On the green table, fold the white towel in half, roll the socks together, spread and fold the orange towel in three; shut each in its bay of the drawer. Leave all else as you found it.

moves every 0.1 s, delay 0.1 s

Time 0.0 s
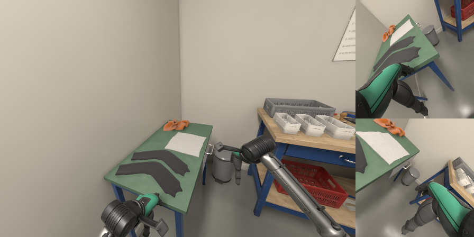C523 R563607346500600500524500597096t515488623i521606624m504606625r487607622l472604602e591595253 L477634315500600499475499403096t515512623i521394624m504394625r487393622l472396602e425614227 E515515

hold
R500497500 L500497500
R500491500e495494499 L500491500e501493500
R500483499e491487497 L500484500e501485499
R500475499501500500500e490479496 L500477500501500500500e501478499
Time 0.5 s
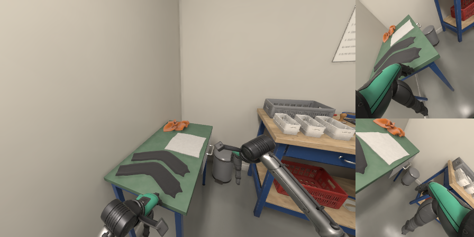C523 R563606347500600500524500597096t515488623i521606624m504606625r487607622l472604602e590596254 L477633316500600499475499403096t515512623i521394624m504394625r487393622l472396602e425615228 E515515

R499473499e491477497 L500473499e501478500
R500472500e492476498 L500472499e502478501
R500477500e493477498 L500476500e501478500
R500478500e494477497 L500478501e501478500
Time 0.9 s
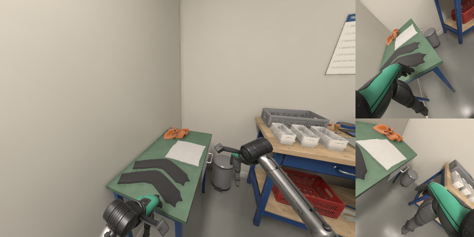C521 R564605352500600501524499597096t515488623i521606624m504606625r487607622l472604602e588597258 L479633320500600500475500403096t515512623i521394624m504394625r487393622l472396602e427617233 E515515

R500479500e494477497 L500478500e501478500
R500479500e495477497 L500479500e501478499
R500480499e495478497 L500479499e501478499
R500480499e495478497 L500480500e500478499
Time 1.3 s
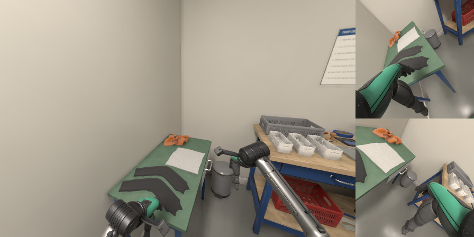C519 R565607355500600501524499597096t515488623i521606624m504606625r487607622l472604602e586598260 L480634324500600500475500403096t515512623i521394624m504394625r487393622l472396602e429618236 E515515

R500480500e494478498 L500480500e500478499
R500480500e493478498 L500480500e500478499
R500481500e493479498 L500481499e501478498
R500486500499500500500e493481496 L500485499499500500500e500478497
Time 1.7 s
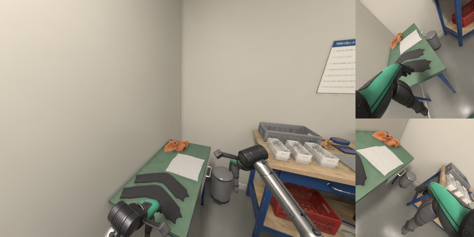C518 R566608358500600501524499597096t515488623i521606624m504606625r487607622l472604602e585599262 L480636327500600500475500403096t515512623i521394624m504394625r487393622l472396602e429619239 E515515

R500494500e494489497 Le500485497
Re496497498
hold
hold
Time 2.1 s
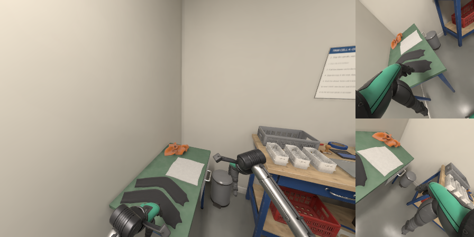C517 R566611359500600500524500597096t515488623i521606624m504606625r487607622l472604602e583599262 L481639328500600499475499403096t515512623i521394624m504394625r487393622l472396602e430618239 E515515

hold
R500498496501499500500 L500498500
R500499479502496500500t500506501i500494501m500494500r500494500l500496502e514508483
R500501460502493500500t500511501i500489501m500488500r500488500l500491504e521516468
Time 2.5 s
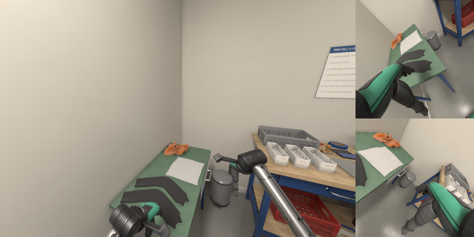C517 R566611358500600501523499597096t515488623i521605624m504606625r487607622l472604602e583599262 L481638328500600499475499403096t515512623i521394624m504394625r487393622l472396602e430618239 E515515

R500502449503492499500t500511501i500488501m500488500r500488500e522519459
R500502447503491499500t500512500i500488500m500488500r500488500
R500501447502491500500t500512500i500489500m500488500r500488500l501494503
R500501448502491500500t500512500i500489500m500488500r500488500l501490503
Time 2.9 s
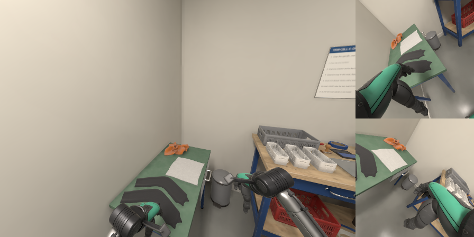C517 R566612338501600506512494599072t515503624i521590626m504591625r488591622l472596606e591606246 L481638328500600499475499403096t515512623i521394624m504394625r487393622l472396602e430618239 E515515

R500502448502490500500t500513500i500489500m500488500r500488500l501488502
R500502451502491500500t500505500i500498500m500499500r500495500l500491501
R500501468501494500500t501517498i500492499m500497499r500496500l500493500
R500500487t500501500i500497500m500497500r500498500l500497500
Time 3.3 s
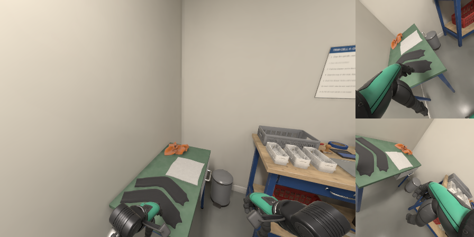C517 R566612318500600510499490600050t515515624i521580626m504581625r488579622l473583609e599610226 L481638328500600499475499403096t515512623i521394624m504394625r487393622l472396602e430618239 E515515

Rt500505500i500495500m500496500l500497500
Rt501515497i500490499m500492499
Rt500497500i500501500m500499500
hold
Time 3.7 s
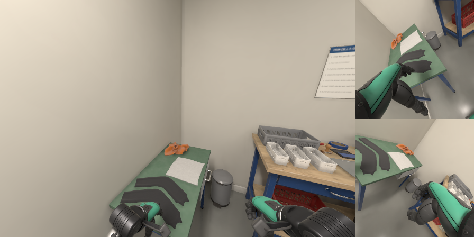C517 R566612316500600509498491600029t516528623i521570625m504574625r488577622l473579609e600610222 L481638328500600499475499403096t515512623i521394624m504394625r487393622l472396602e430618239 E515515

R501499499
Ri500502500
Rt500499500
hold
hold
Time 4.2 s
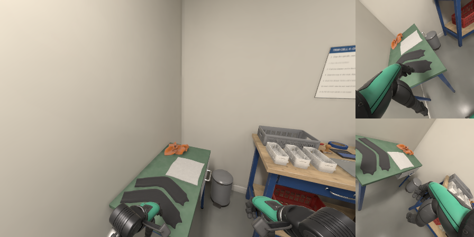C517 R566612316500600509498491600044t515517624i521576625m504576625r488577622l473579609e600610223 L481638328500600499475499403096t515512623i521394624m504394625r487393622l472396602e430618239 E515515

B501499501
B503496505
B506491512
B510485519
B514480524
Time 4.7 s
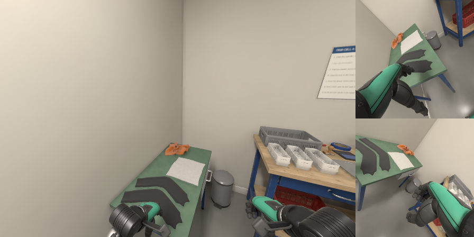C517 R567612317500600509498491600044t515517624i521576625m504576625r488577622l473579609e601610223 L481638328500600499475499403096t515512623i521394624m504394625r487393622l472396602e431618239 E515515

B517476530
B520472537
B524467543
B527463548
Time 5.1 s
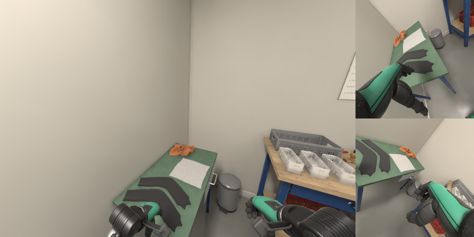C517 R566612317500600509498491600044t515517624i521576625m504576625r488577622l473579609e600610223 L481638328500600499475499403096t515512623i521394624m504394625r487393622l472396602e430618239 E515515

B530459553
B533455558
B536451562
B538449566
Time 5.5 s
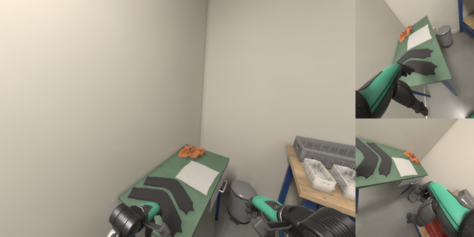C517 R566612317500600509498491600044t515517624i521576625m504576625r488577622l473579609e600610223 L481638328500600499475499403096t515512623i521394624m504394625r487393622l472396602e430618240 E515515

B540447570
B542445573
B544442575
B546441577
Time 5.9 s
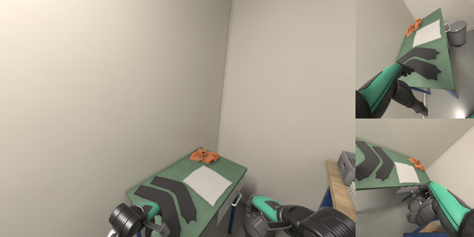C517 R566612317500600509498491600044t515517624i521576625m504576625r488577622l473579609e600610223 L481638328500600499475499403096t515512623i521394624m504394625r487393622l472396602e430618240 E515515

B547440579
B547439580
B547438581
B547439581
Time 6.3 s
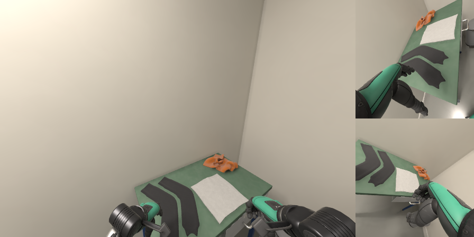C517 R566612317500600509498491600044t515517624i521576625m504576625r488577622l473579609e600610223 L480638328500600499475499403096t515512623i521394624m504394625r487393622l472396602e430618239 E515515

B547439580
B546440579
B546441578
B544443576
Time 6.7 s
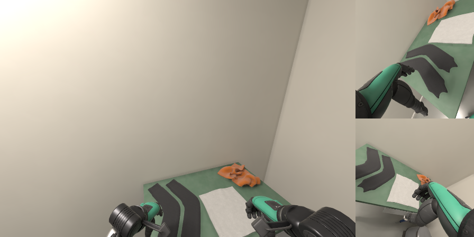C517 R566612317500600509498491600044t515517624i521576625m504576625r488577622l473579609e600610223 L480638328500600499475499403096t515512623i521394624m504394625r487393622l472396602e430618240 E515515

B542444573
B540446570
B539449566
B536452562
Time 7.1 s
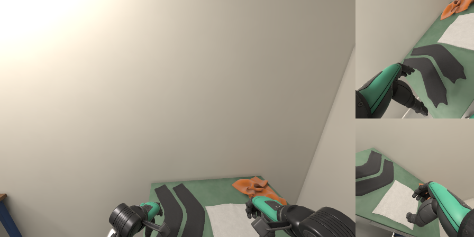C517 R566612317499600509498491600044t515517624i521576625m504576625r488577622l473579609e599610223 L480638328500600499475499403096t515512623i521394624m504394625r487393622l472396602e429618239 E515515

B533455558
B530459554
B528463548
B524467543
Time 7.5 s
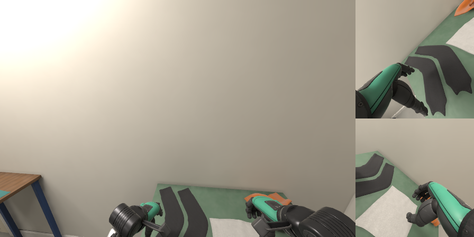C517 R566612316499600509498491600044t515517624i521576625m504576625r488577622l473579609e599610223 L480638328500600499475499403096t515512623i521394624m504394625r487393622l472396602e429618239 E515515

B520471537
B517475531
B514480525
B510485519
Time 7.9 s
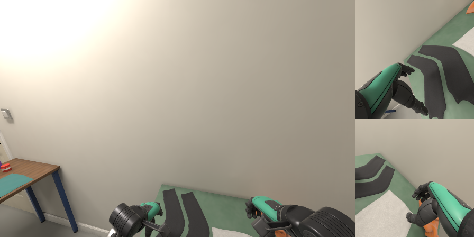C517 R566612316499600509498491600044t515517624i521576625m504576625r488577622l473579609e599610223 L480638328500600499475499403096t515512623i521394624m504394625r487393622l472396602e429618239 E515515

B506490512
B503495506
hold
hold
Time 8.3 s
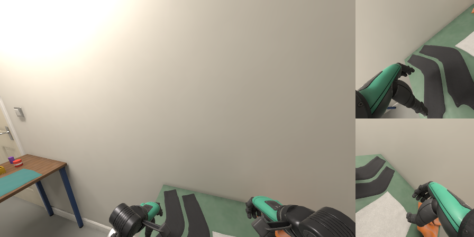C517 R566612316499600509498491600044t515517624i521576625m504576625r488577622l473579609e599610222 L480638328500600499475499403096t515512623i521394624m504394625r487393622l472396602e429618239 E515515

hold
hold
hold
E498505
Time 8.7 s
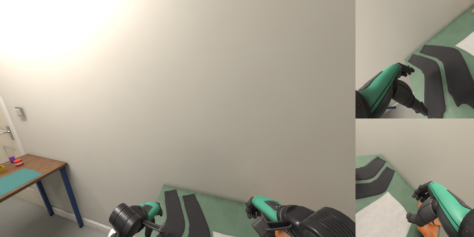C517 R566612317500600509498491600044t515517624i521576625m504576625r488577622l473579609e600610223 L481638328500600499475499403096t515512623i521394624m504394625r487393622l472396602e430618239 E515515

E489526
E476558
E463591
E455612
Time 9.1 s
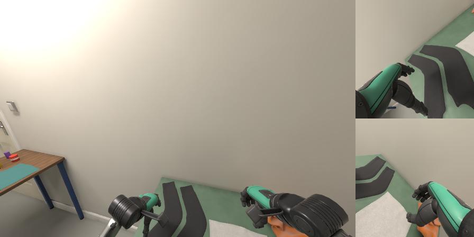C522 R563610318499600509495491599044t515517624i521576625m504576625r488577622l473579609e600608226 L477636327500600499478499402096t515512623i521394624m504394625r487393622l472396602e429616237 E513520

E454614
E461597
E474564
hold
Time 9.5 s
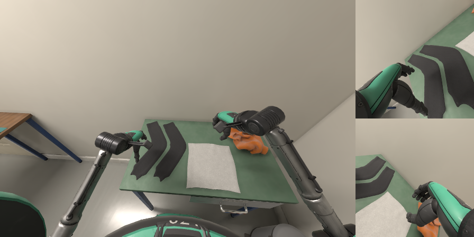C548 R546600329498600509478491597044t515517624i521576625m504576625r488577622l473579609e598597244 L460625322500600499496499400096t515512623i521394624m504394625r487393622l472396602e429606225 E503546

hold
hold
hold
hold
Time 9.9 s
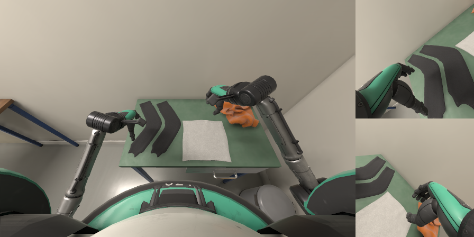C555 R542597332497600509473491596044t515517624i521576625m504576625r488577622l473579609e597594249 L456623321500600499500499400096t515512623i521394624m504394625r487393622l472396602e429603223 E500553

hold
R509512504499500500500 L520503508500503500500t500498501i500502501m500502500r500502500l500501501
R518524509 L540507516500505500500t500493501i500507501m500508500r500508500l500505503
R524530511498501499500 L552509520500506500500t500489501i500511501m500512500r500512500l500508504
R524530511498501499500 L552509520501506500500t500488500i500513500m500512500r500512500l501508504
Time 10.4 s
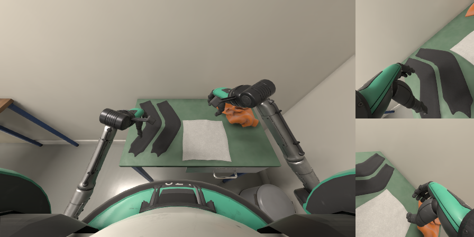C555 R546603334498600507473492596044t515517624i521576625m504576625r488577622l473579609e599594247 L466625326500600499496499400093t515507624i521400625m504399625r487398622l472399604e432604228 E500553

R523529511498501500500 L551509520501507500500t500488500i500511500m500512500r500512500l501508504e512501532
R521530511498501500500 L551509519501507500500t500488500i500511500m500512500r500512500l500507503e504497537
R521529511498501499500 L549509519501506500500t500486500i500512500m500512500r500512500l500509502e504495539
R522529511 L550509519501506499500t500493500i500507500r500507500l500509501e505492541
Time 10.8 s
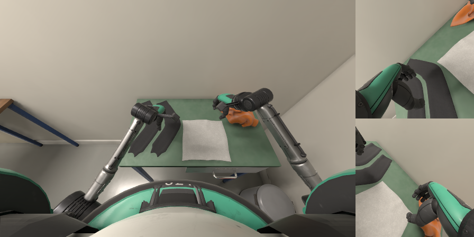C555 R555616339498600504475496597044t515517624i521576625m504576625r488577622l473579609e602594243 L487629334499600499486499401062t515492624i521415626m504415625r488414622l472409609e438605241 E500553

R523530510499501499500 L551509520500507499500t500490500i500504500m500502500r500505500l500509500e504488544
R523530510498501499500 L551509519500507499500t500501500i500502500m500502500r500502500l500501500e505484546
R522529511 L549510519501506499500t500497500i500504500m500504500r500504500l500503500e510482544
R519529512499501500500 L544513519501506499500t500490498i500507499m500505499l500503500e519485534
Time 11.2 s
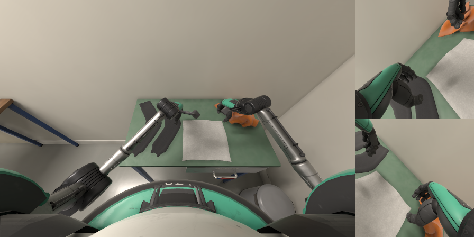C555 R565628343500600501476499597044t515517624i521576625m504576625r488577622l473579609e603593242 L508633342499600499477499403049t515484624i521421625m504420625r488421622l472417609e441600259 E500553

R514530513499501500500 L533517519500504499500t500499500i500502500m500502500r500502500l500501500e523490522
R509531514498500500500 L521522518499502500500t500494500i500504500m500502500l500502500
R504531515 L509527517499501500500t500504501i500498501m500500501l500501500
R501528515499500499500 L503528516i500498500
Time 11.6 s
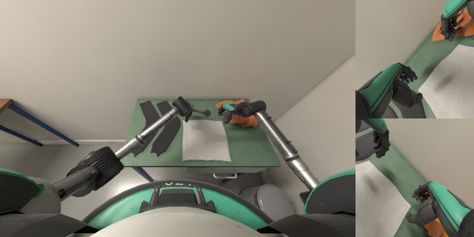C555 R570641349500600498476501597044t515517624i521576625m504576625r488577622l473579609e601593245 L520641350498600499472498404039t515479624i521426625m504424625r488423622l472420609e449595270 E500553

R499518509 L499520510
R499506504 L499508504500500499500
R499500500
hold
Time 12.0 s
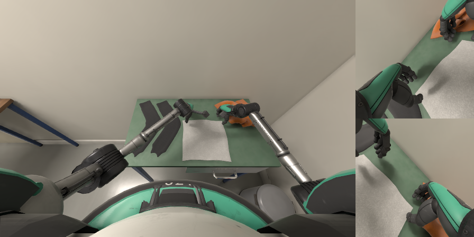C555 R570647352500600498476502597044t515517624i521576625m504576625r488577622l473579609e598594248 L521648353499600498472498404043t515482624i521423625m504424626r488423622l472421609e453594272 E500553

hold
hold
hold
R500500501
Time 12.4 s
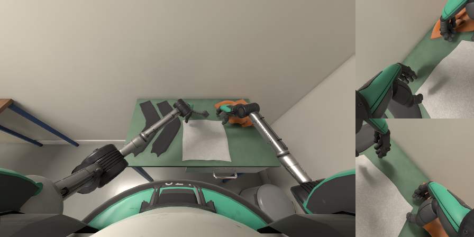C555 R570647352500600498476502597044t515517624i521576625m504576625r488577622l473579609e598595248 L521648353499600498472498404043t515482624i521423625m504424626r488423622l472421609e452594272 E500553

hold
hold
hold
R498504498t500503500i500499500m500499500r500499500l500499500 L500504498i500501500m500501500r500501500l500501500
R497509497t500507500i500496500m500498500 L500508496500499500500
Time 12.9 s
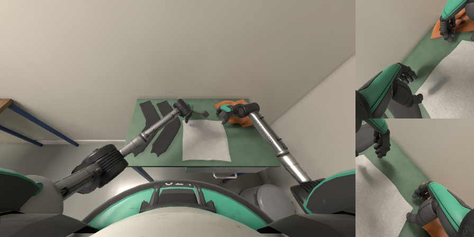C555 R570648352500600498476502597044t515517624i521576625m504576625r488577622l473579609e598595249 L521648353499600498472498404043t515482624i521423625m504424626r488423622l472421609e452594272 E500553

R496511497500499500500t500502500i500499500m500499500 L499510495
R496510497t500498500 L500509496500499499500
R497506498501499500500 L499506498
L500502499500499500500
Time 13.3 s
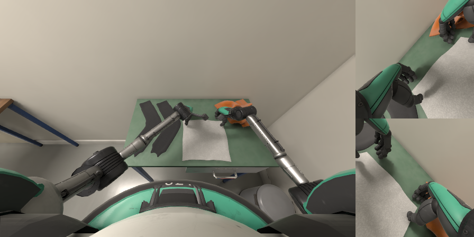C555 R569652351500600498475502597040t515520624i521575625m504575625r488576622l473578609e597595248 L521652351500600498473498404042t515482624i521424625m504425626r488424622l472422609e452595270 E500553

hold
hold
L500501500
R500502500 L500502500
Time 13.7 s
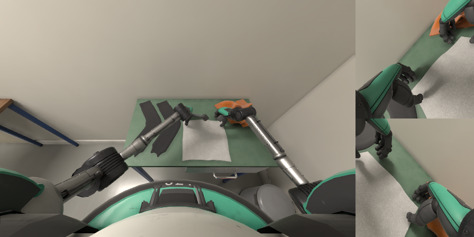C555 R568652351500600499475501597042t515518624i521575625m504575625r488576622l473578609e597596247 L521652351500600498474498404042t515482624i521424625m504425626r488424622l472422609e453596270 E500553

R500504500 L500504500
R500505500 L500505500
R500505500 L500505500
R500506499 L500505500
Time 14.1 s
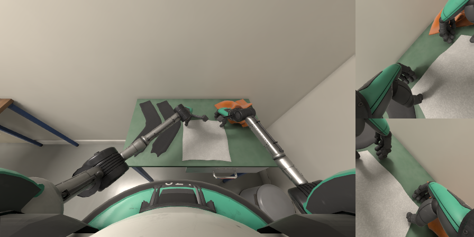C555 R569653351500600499475501597042t515518624i521575625m504575625r488576622l473578609e596596248 L521654351500600498474498404042t515482624i521424625m504425626r488424622l472422609e453596270 E500553

Rt500503500i500497500m500498500r500497500l500497500 L500505500t500497500i500503500m500504500r500503500l500503500
R500505499t500505500i500495500m500495500r500495500l500495500 L500504500t500495500i500505500m500506500r500505500l500505500
R500504500i500495500r500495500l500495500 Li500505500m500506500r500505500l500505500
Ri500495500m500495500r500495500l500495500 Lt500495500i500505500m500506500r500505500l500505500
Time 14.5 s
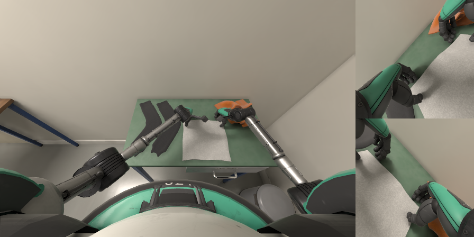C555 R569653352501600499475502597038t515519624i521572625m504572625r488573622l473574609e596596248 L521655352500600498474498404037t515481624i521428625m504429626r488427622l472425609e454596270 E500553

Rt500504500i500495500m500495500r500495500l500495500 Lt500495500i500505500m500506500r500505500l500505500
Ri500495500m500495500r500495500l500495500 Lt500495500i500505500m500506500r500505500l500505500
R500504500t500505500i500495500m500495500r500495500l500495500 Lt501494500i500505500m500506500r500505500l500505500
R500503500i500495500m500495500r500495500l500495500 Lt501494500i500505500m500506500r500505500l500505500
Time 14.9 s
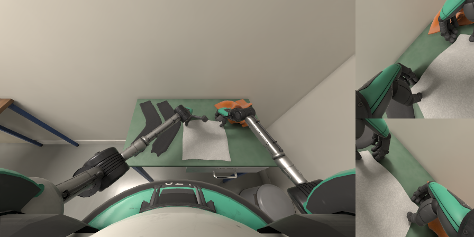C555 R569653352501600498475502597031t515519624i521566625m504566625r488567622l472568609e596596248 L521655351500600498474498404028t514478625i521434625m504436626r488433622l472431609e454596270 E500553

Rt500506500i500495500m500495500r500495500l500495500 L500504501t501493500i500505500m500506500r500505500l500505500
Rt500506500i500495500m500495500r500495500l500495500 Lt500493499i500505500m500506499r500505500l501506500
Rt500506500i500495500m500495500r500495500l500495500 Lt501492499i500505500m500506499r500505500l501506500
R500504500t501507500i500494500m500495500r500494500l500495500 L499503501t501493500i500505500m500506500r500505500l500506500
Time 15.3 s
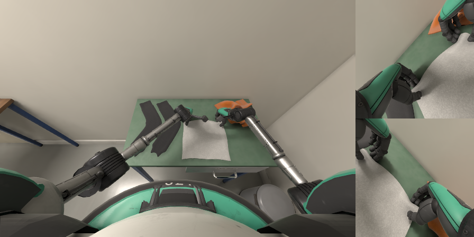C555 R569653351501600499475502597022t514523625i521560626m504560625r488560622l472562609e596596248 L521655352500600498474498404016t514473625i521440626m504443625r488440622l472438609e454596270 E500553

Rt501507500i500494500m500495500r500494500l500495500 Lt501494500i500506500m500505500r500505500l500505500
Rt501508500i500494500m500495500r500494500l500495500 Lt500494500i500506500m500505500r500505500l500505500
Rt500508500i500494500m500495500r500494500l500495500 L500504501t500493500i500506500m500506500r500505500l500506500
R500504501t500508500i500493499m500495500r500494500l500495500 Lt500493500i500506499r500505500l500506500
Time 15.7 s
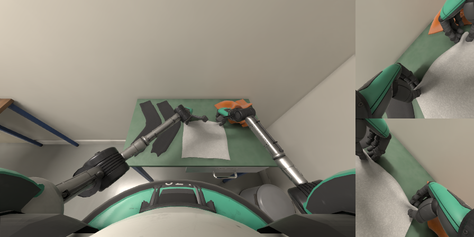C555 R569653351501600499475501597011t515528625i521553626m504554625r488553622l472556609e596596248 L521654352500600498474498404005t515468625i521446626m504450626r488446622l472445609e454596270 E500553

Rt500509500m500495500r500495500l500494500 Lt501497499i500507498r500506500l500505500
R500504501t501509499m500495500 Lt501489497m500504498
Rt501510498i500497499m500498499 L499504500t502483495i499509497m500505497
Rt502516496i499493498m500496498 Lt502479493i499510496m501506496
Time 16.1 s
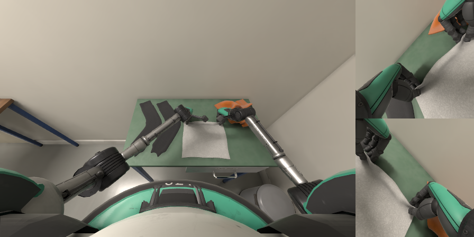C555 R569653352501600499475501597003t514531626i521549625m504549626r488548622l472550609e596596248 L521654352500600498474498404002t514468625i522449626m504452626r488452622l472451610e454596270 E500553

R500504500t502521493i499490496m500495497 Lt502480494m501506497
Rt502521493
Ri498490496 L499504501
R500503500
hold
